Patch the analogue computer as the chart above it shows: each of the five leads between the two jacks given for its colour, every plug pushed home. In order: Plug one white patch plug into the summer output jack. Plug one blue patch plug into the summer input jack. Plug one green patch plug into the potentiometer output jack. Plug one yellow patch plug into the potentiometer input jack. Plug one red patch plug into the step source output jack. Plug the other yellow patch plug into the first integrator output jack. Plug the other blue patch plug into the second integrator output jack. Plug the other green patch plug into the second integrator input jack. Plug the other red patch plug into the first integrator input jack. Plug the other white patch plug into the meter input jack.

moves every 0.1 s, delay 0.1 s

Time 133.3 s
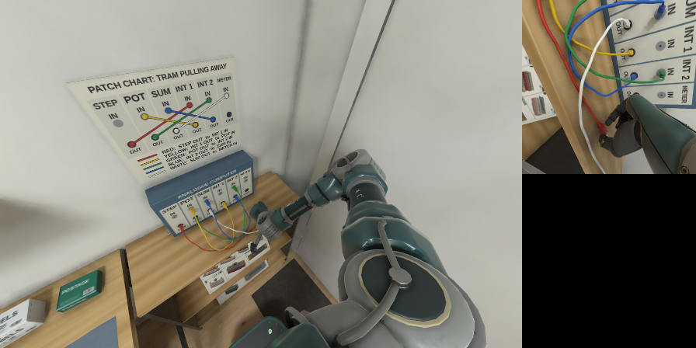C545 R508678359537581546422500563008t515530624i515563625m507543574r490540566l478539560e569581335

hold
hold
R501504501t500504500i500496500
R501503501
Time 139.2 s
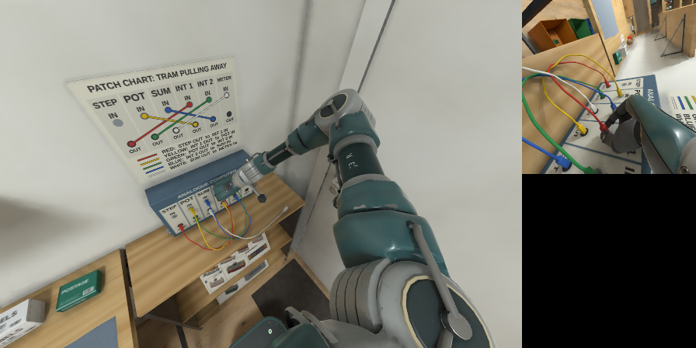C545 R465646364467583545420500440000t516536624i517558626m507545563r490543556l478541551e553548343

R499503503502500502500t503527488i505471486r500501500
R498502505503498503500t503529486i505470484
R498502507504496503500t504532484i507467482
R498502509504495504500t504535481i508464479
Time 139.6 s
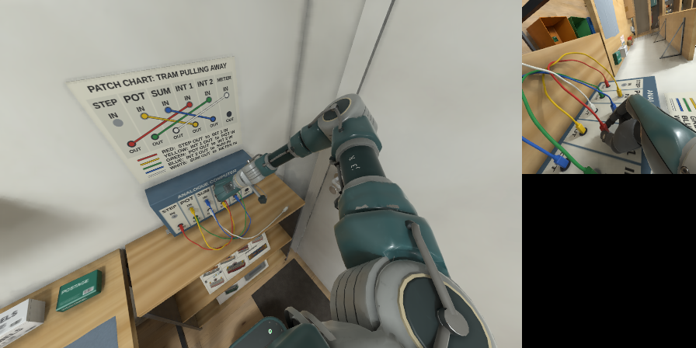C545 R464646364463580547422500438000t516537624i516557626m507545563r490543556l478541551e556551343

R497502510504493504500
R497502510504494504500
R496502511504496504500i508463478
R495501513
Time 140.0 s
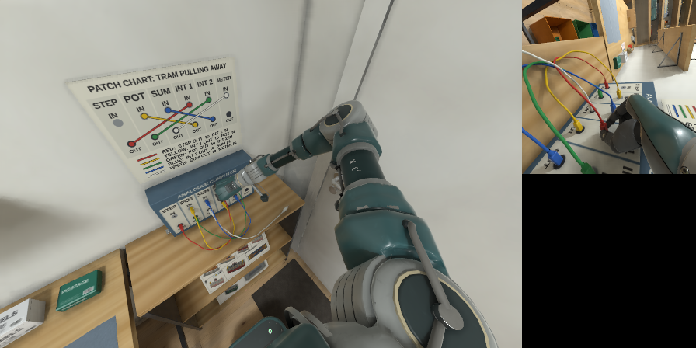C545 R463646366455575548427499431000t519538623i516558626m507545563r490543556l478541551e557555343

R494501514
Rt500533482
hold
hold
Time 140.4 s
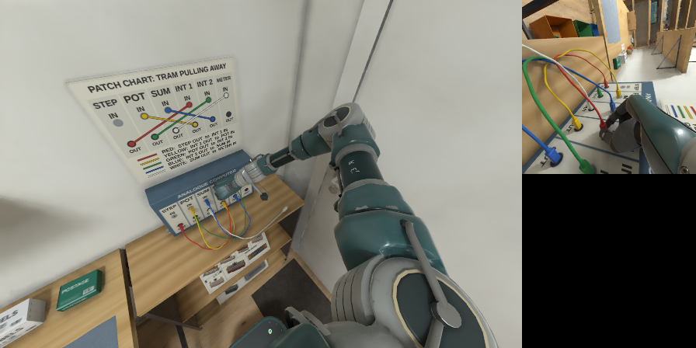C545 R462646367454575547428499431000t519538623i516558626m507545563r490543556l478541551e556555344

R499502505t500526488i505470485
R501502501t500509497i502489497
R501502501t500499500i500501500
R500500501i499501500
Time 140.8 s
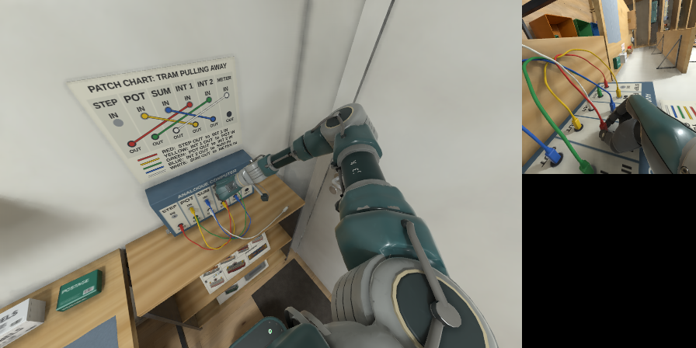C545 R463646366454575548427500431000t519537624i517558626m507545563r490543556l478541551e558555343

R500492500498502498500t500499499i499502499
R501484498496504497500t500499499
R502480497495505496500t499496500i499505500m500500502r500499501l500499501
R503481498495505496500t497495501i499504500m500501504r500500503l501498503
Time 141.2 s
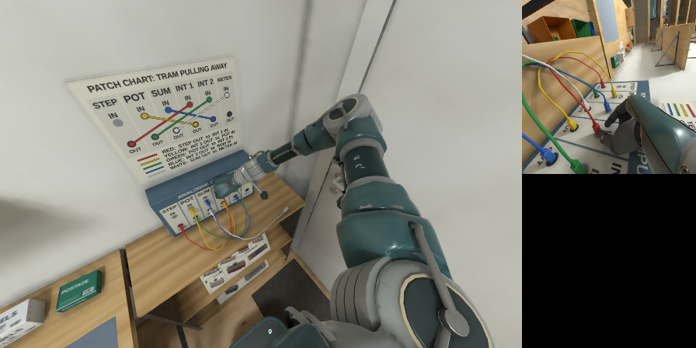C545 R464641365458578547425500434002t519535623i516560625m507545563r490543556l478541551e558550342

R502488501497504497500t497496501m500500505r500499504l501498505
R501497502498502498500t497498501m499498507r500499503
Rm499499506r500497504
Rm500499504r500498504l500500502
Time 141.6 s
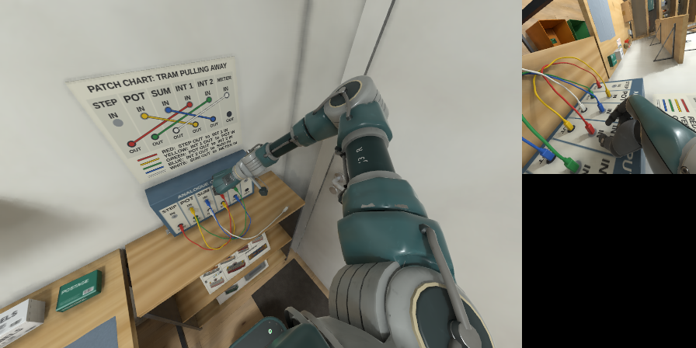C545 R465636364463581546422500438009t516530624i515564626m506543571r490541561l479539556e556541342

Rt499500500m500500502
Rm500500502r500500502l500500502
R501502501500501500500r500500502
R509502497500506500500r500500502l500500502
R518502493500511500500
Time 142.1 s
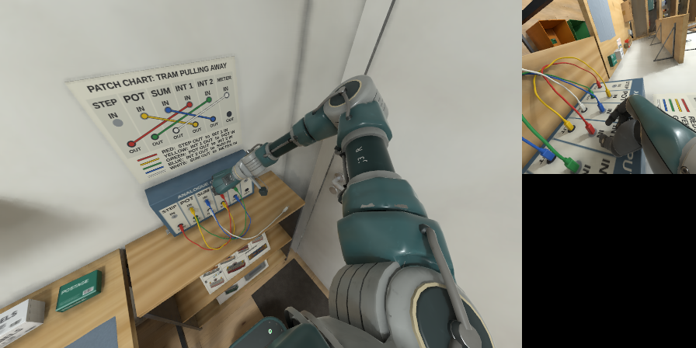C545 R465636364464581546421500438008t515530624i515564626m506543574r490540565l478539558e556541342

R525502492500516500500
R528503494500518500500
R529503498500518500500
R529503501500519500500
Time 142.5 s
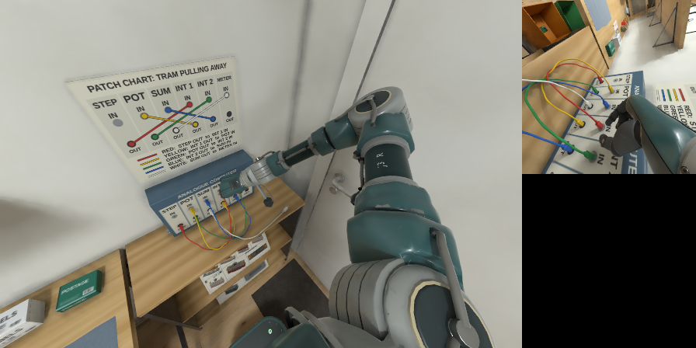C545 R475636361475581553410500457008t515530624i515564626m506543574r490540566l478539559e571546338

R529503503500519500500
R530503504500519500500
R529503505500519500500
R529504505500518500500
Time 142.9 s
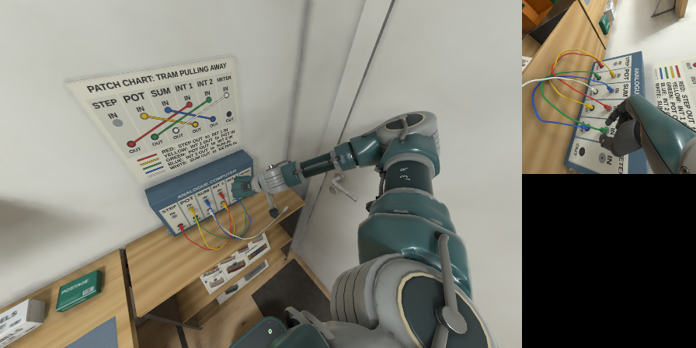C545 R488637361490581558401500484008t515530624i515564626m506543574r490540566l478539559e586555331

R530504504500518500500
R530504504500519500500
R529504504500519499500
R529503505500519499500
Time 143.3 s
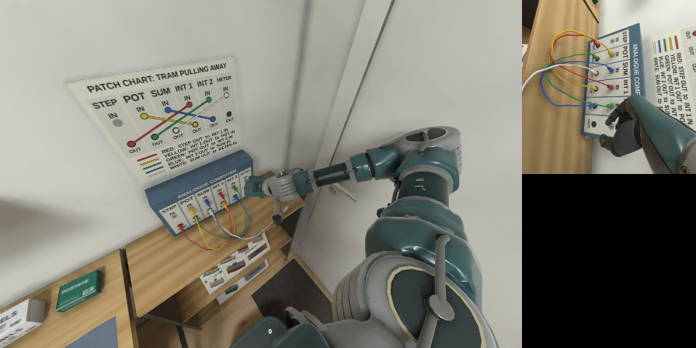C545 R504637363509581558401499516008t515530624i515564626m506543574r490540566l478539559e596559324

R530503505500519500500
R530504505500518500500
R529506506500519499500
R527507505500519499500
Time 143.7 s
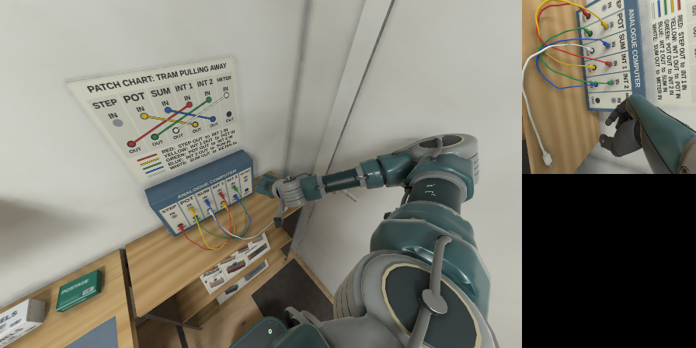C545 R516638364523581554408499540008t515530624i515564626m506543574r490540566l478539559e599559321

R524510506500518499500
R522516506500516499500
R520527507500510500500e494502505
R518537508e494504505
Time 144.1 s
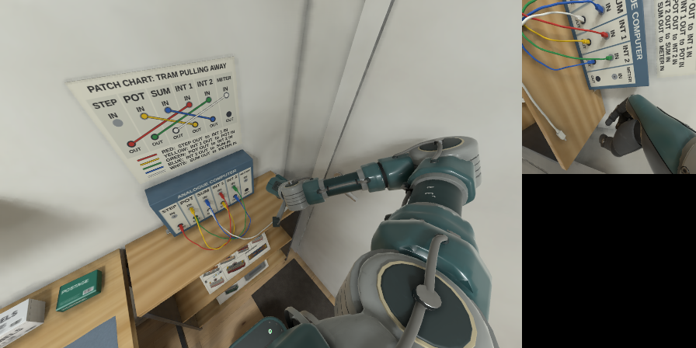C545 R528643366538581545424500564008t515530624i515564626m506543574r490540566l478539559e599560321

R513542508e490511507
R510545507e490518506
R507541506
R506534505
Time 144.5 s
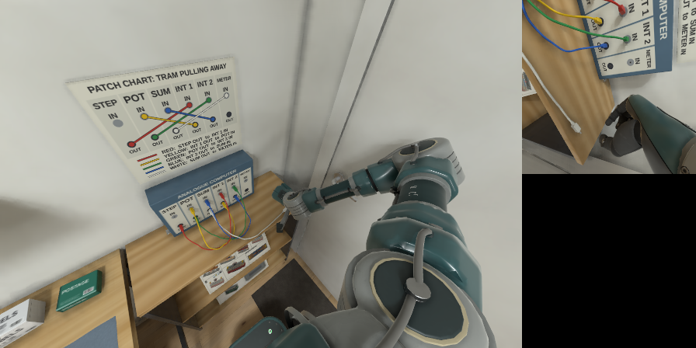C545 R533661368538581544424500565008t515530624i515564626m506543574r490540566l478539559e594567324

R503521504
R502510503
hold
hold
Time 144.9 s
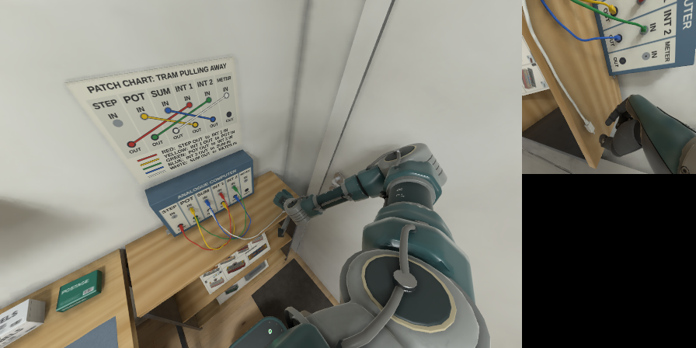C545 R534668369538581544424500565008t515530624i515564626m506543574r490540566l478539559e592569326

hold
R499512501500501500500
R498521501500502500500
R498521501500502500500
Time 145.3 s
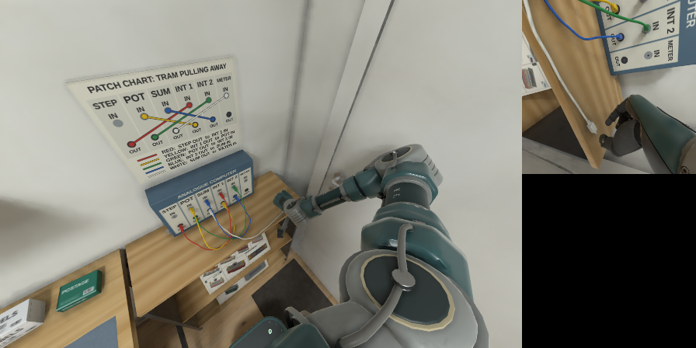C545 R534672369539581544425500566008t515530624i515564626m506543574r490540566l478539559e589572327

R499516502
R500513502
R501511501
R500507501
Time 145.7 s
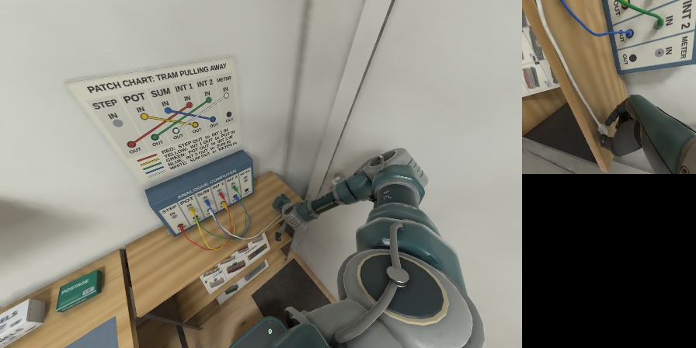C545 R534678369539581544426500567008t515530624i515564626m506543574r490540566l478539559e587575328

hold
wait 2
Rt500505500i501494500
hold
Ri501494500
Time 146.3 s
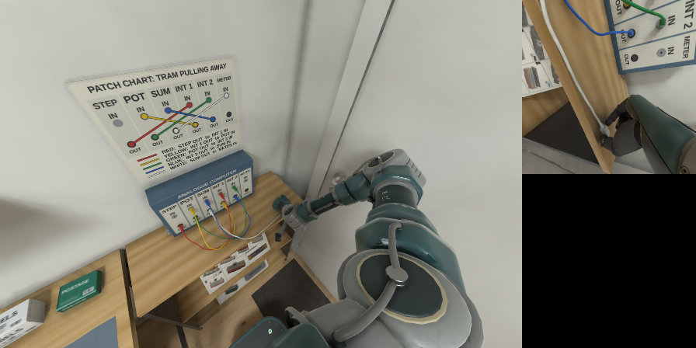C545 R534678369539581544426500567005t515532624i515562626m506543574r490540566l478539559e586575328

Rt500504500i501494500
Rt500501499i500497499
Rt500508498i501491497m500500499r500500499l501500499
Rt501514495i502486494m500500497r500500497l501500497
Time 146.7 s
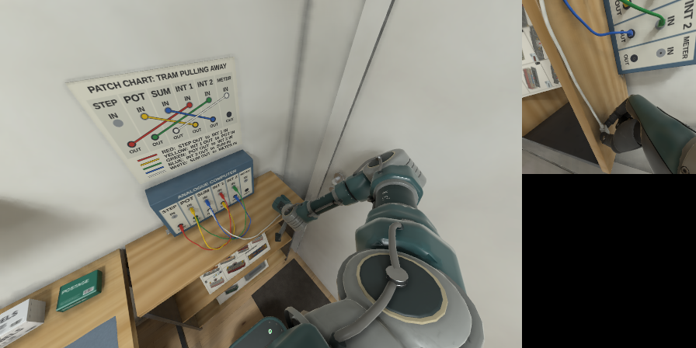C545 R534678369539581544426499567002t515534625i516559626m506544574r490540566l478539559e586575328

Rt501511497i502490497
Rt501508497i501493497m500500497r500500497l501500497
Rm500500497r500500497l501501498
Rm500500497r500500497l501501498
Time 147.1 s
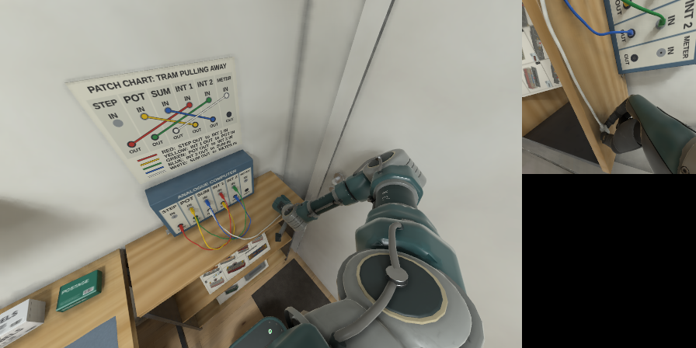C545 R534678369539581544426500567000t515535624i516557626m506544571r490540563l479539556e586575328

Rt501507498m500500497r500500497l500500498
hold
Rm500500497r500501497l500500498
R500496502
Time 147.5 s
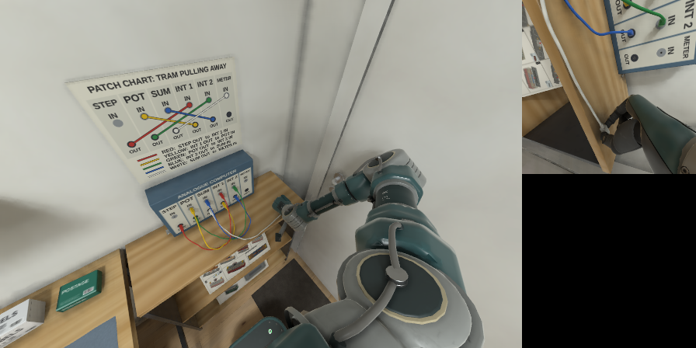C545 R534678369539581544426500567001t515535624i516558625m506544567r491540559l479539553e586575328

R500483502t501508498m500500497
R498474502500498500500i501493498m500500497r499501499l500501499
R493473503500494500500e514481494
R489479503500490500500
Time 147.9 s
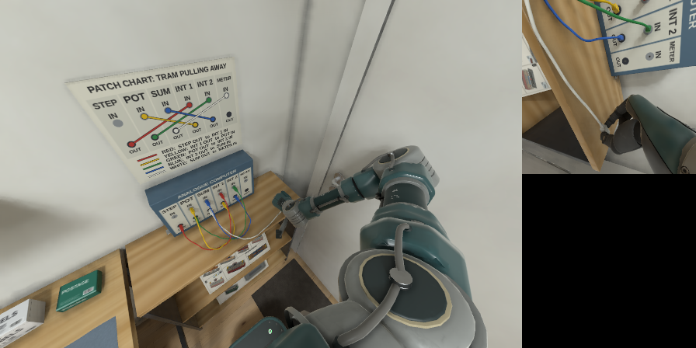C545 R533669369538581545424499565001t515535624i516558625m506544564r490541557l479540552e590572326

R486484503500486500500i501492498m500501499r500501499l500501499
R484488503500483500500
R483489504500482500500
R482490504499482500500t502509497i502490496r500501500
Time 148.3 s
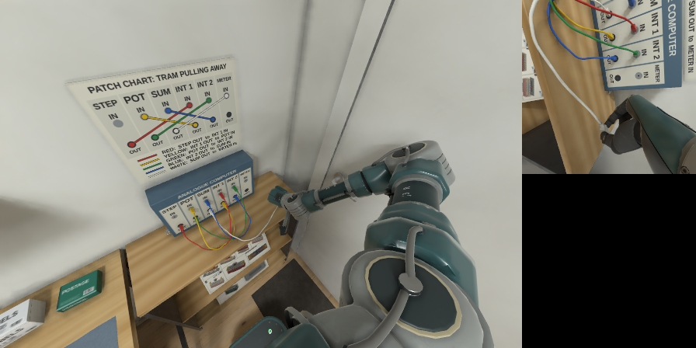C545 R526661370528581552412500547001t515535624i516558626m507545563r490542556l478542551e594567325

R482489504499483500500t502511497i502488496
R483489504500483501500t501513496i502487495
R483490504500482501500t501515495i502485495
R483490504499482500500t502517494i503484494
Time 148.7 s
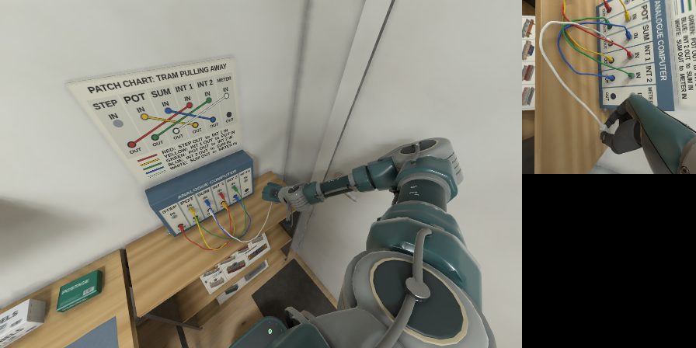C545 R517656371513580558402500522001t515536624i516558625m507545562r490543556l478542551e595564324

R483490504499483500500i503483493
R482490504500483500500t502514495i502485494r500501499
R482490504500483500500t502512496i502487495
R482490505499483501500t501507498i501493498
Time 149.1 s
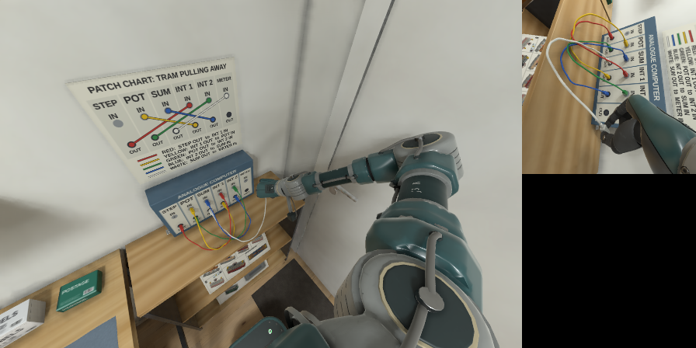C545 R509650372498580559400500496000t515536624i516557625m507545562r490543556l478542551e595561325

R483491505499482501500
R484493507500482500500
R485495509500483500500
R486499512499483500500
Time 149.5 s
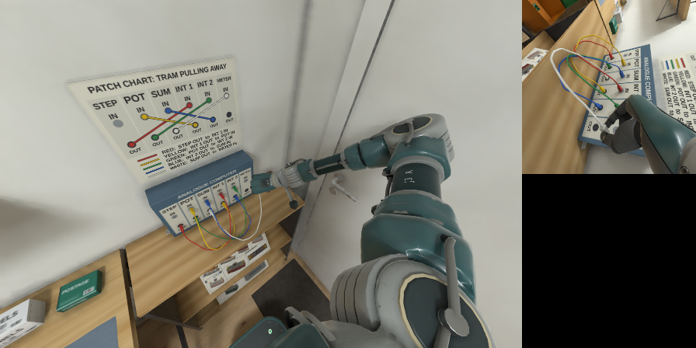C545 R501645373482580557405500469001t515535624i516558626m507545562r490543556l478542551e588554329

R488504515499483500500e483494510
R489507516500484500500e486502508
R491509515500486500500t501508498i501491497e488507507
R494507512500489500500t501507498i501492497e493505504
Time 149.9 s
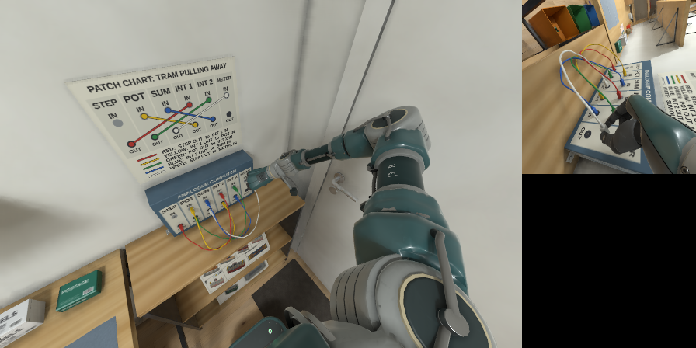C545 R495645378468580550415500447001t515535624i516558626m507545562r490543556l478542551e580553335

R498505507e499501501
R499503504e503498499
R500503502500500500500
hold
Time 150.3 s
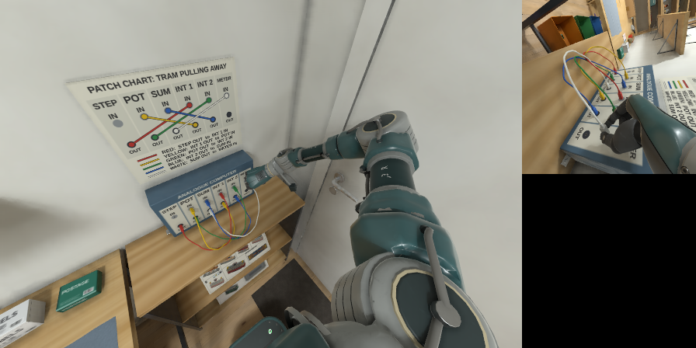C545 R494646380465581548420500441001t515535624i516558625m507545562r490543556l478542551e577556336

hold
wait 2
R498502505498499499500
R497501507496499498500
R496502508497500498500e497495502
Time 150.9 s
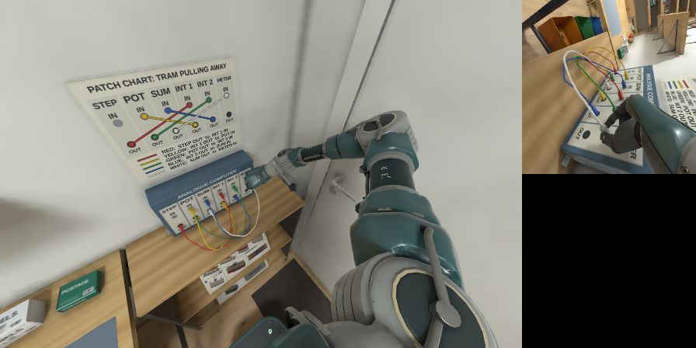C545 R494646380465581547420500440001t515535624i516558625m507545562r490543556l478542551e576556337

R497503507e501497500
R497503506e502498500
R497502507
hold
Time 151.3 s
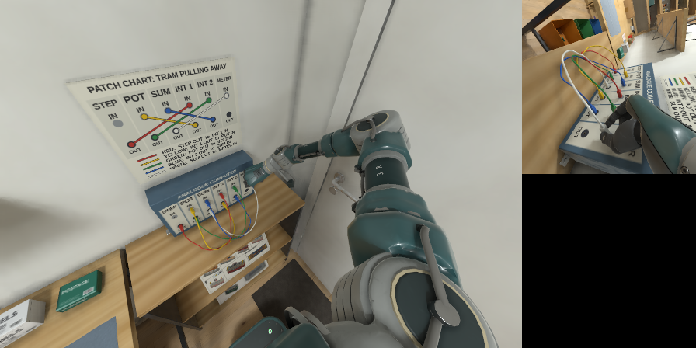C545 R492646382466583545420500440001t515535624i516558625m507545562r490543556l478542551e573556338

R499502504
Rt501510497i502491497
Rt500509497i501492497
Rt500511497i501490497
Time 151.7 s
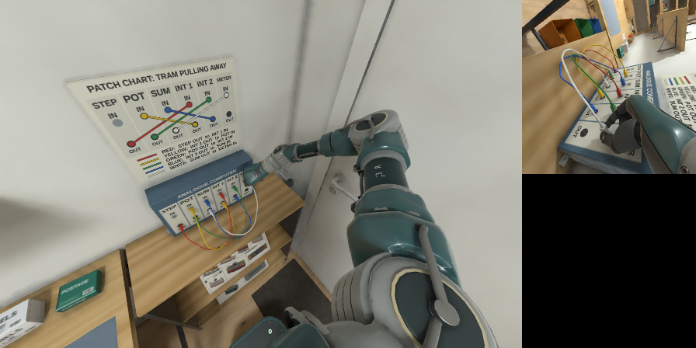C545 R492646383466583545420500440001t516535624i516558625m507545562r490543556l478542551e573556338

Rt501512496i502488496
Rt501514495i503486495
Rt501519493i503480492m500500501
R500503504501500501500t503529487i505470485r500499501l500500501
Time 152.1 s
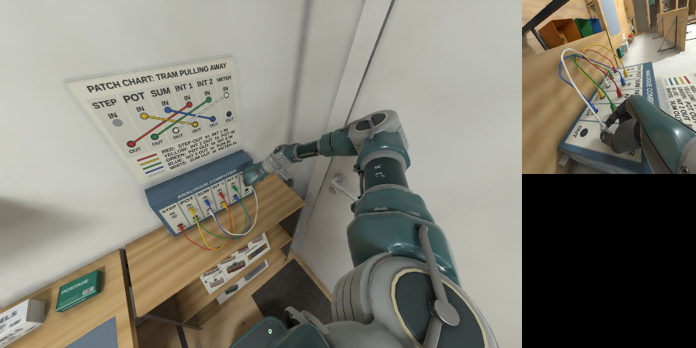C545 R492646383466583545420500440000t516536624i517558626m507545563r490543556l478542551e573556338

R500504505502499502500t503526488i506472486
R499504506503498502500t503530485i506470484r499500500
R498503508504497503500t503533483i507467481e513510493
R498502510504495503500t503534481i507465479m500500499l500500499
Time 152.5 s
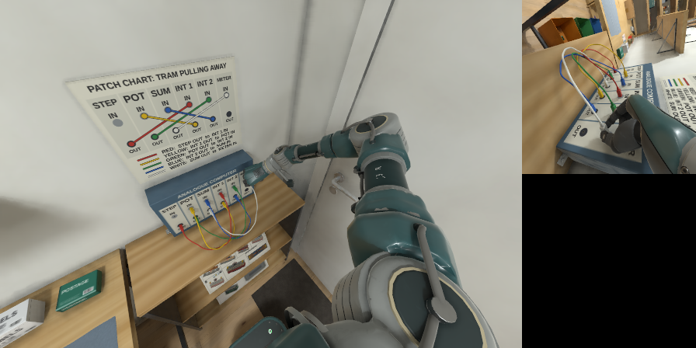C545 R491646383463580547421500438000t517537624i516557625m507545563r490543556l478542551e575560337

R499503510504493504500t503534482
R497502511504494504500
R496502512504496503500t502533482
R494502513503498502500
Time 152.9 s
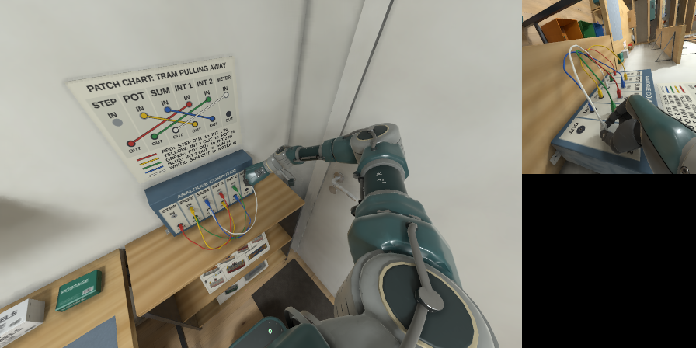C545 R491646385456577547426499432000t518538623i517558625m507545562r489543556l478542551e575563337

R493502514
hold
hold
hold
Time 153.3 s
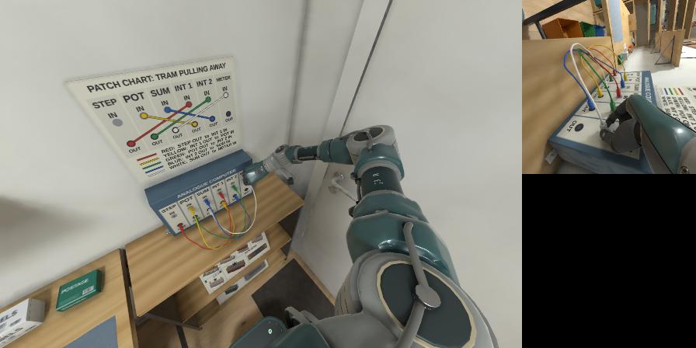C545 R489646387454575547428499431000t519539623i517558626m507545562r489543556l478542551e573565338

hold
R499502506t500517493i502480492
R501503501t499500500i500499500
R501502501t500499500i501501500
R500501502500500500500t501499500i501502500
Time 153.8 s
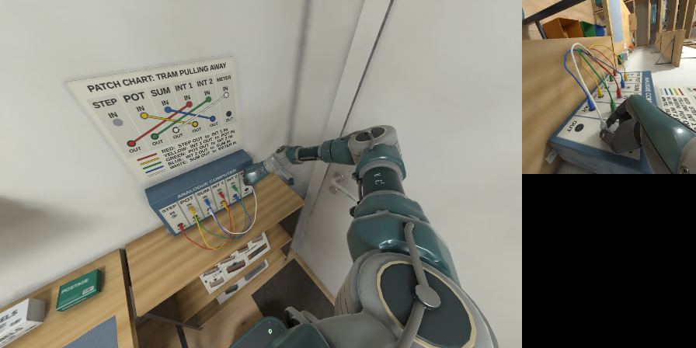C545 R490646386454575548428500431000t518537623i516559626m507545562r489543556l478542551e575564337

R501493501498502499500t500499500i500502500
R502483498496504497500t500499500i500502500
R504476495495505495500t498492500i499508500m500499504r500498503l501499503
R507473492494506495500t497486501i499512500r501497504e518473492
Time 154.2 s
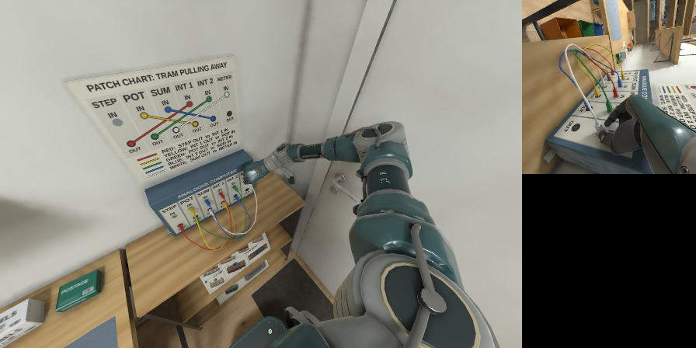C545 R491640384458578547425500434004t519535624i516562626m507545562r489543556l478542551e578557335

R511472486494504496500t497483501i499514500m500499508r501498507l501498506e527479485
R515473479495502496500m500499507l500499503e533486480
R516473473494502496500m500500506r500500504e534490477
R515471471493502495500m500500504l500500502e531492477
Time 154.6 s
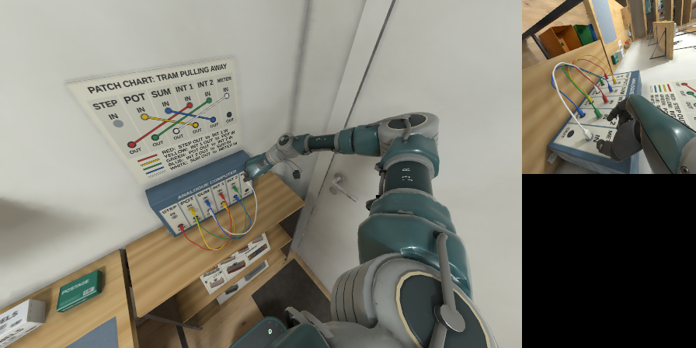C545 R497628375466584543421500438027t516518625i515577626m507543571r490540563l478539556e590553328

R514474471492501495500r500500502e529497477
R512479475493501495500r500500502
R507489487l501500502
R502498497498500499500
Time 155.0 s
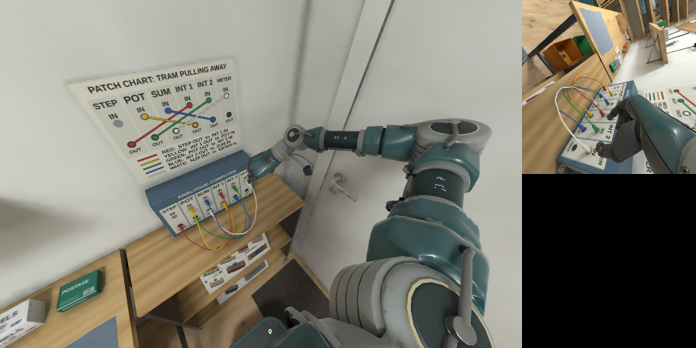C545 R502618364473589537420500440029t515516625i515577626m507543574r490540565l478539558e597552322

hold
hold
hold
hold
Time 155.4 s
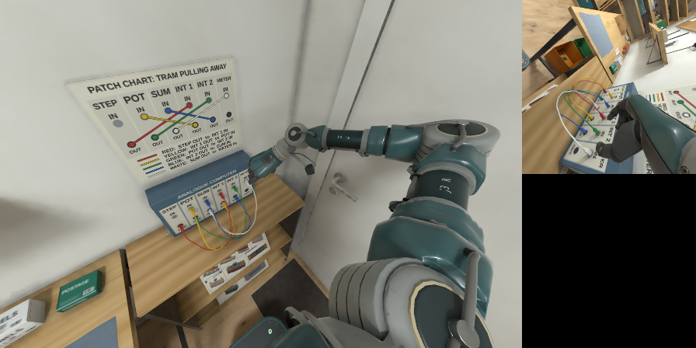C545 R503617362474590535420500440029t515516625i515577626m507543574r490540566l479539559e598552322

hold
R501502503
hold
hold
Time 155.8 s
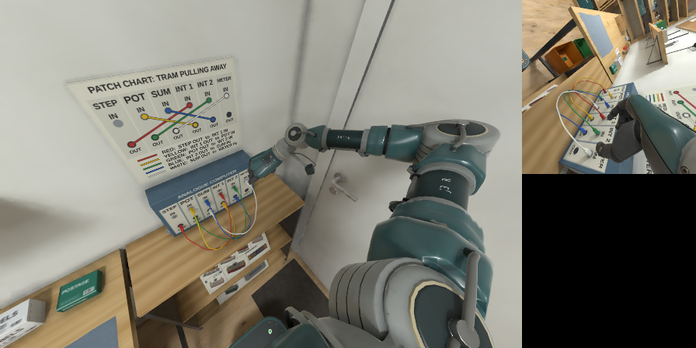C545 R503617362474590535420500440029t515516625i515577626m507543574r490540566l479539559e598552322

hold
hold
hold
hold
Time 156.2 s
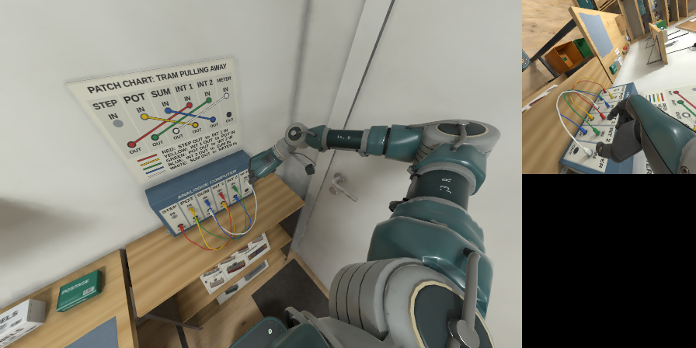C545 R503617362474590535420500440029t515516625i515577626m507543574r490540566l479539559e598552322

done
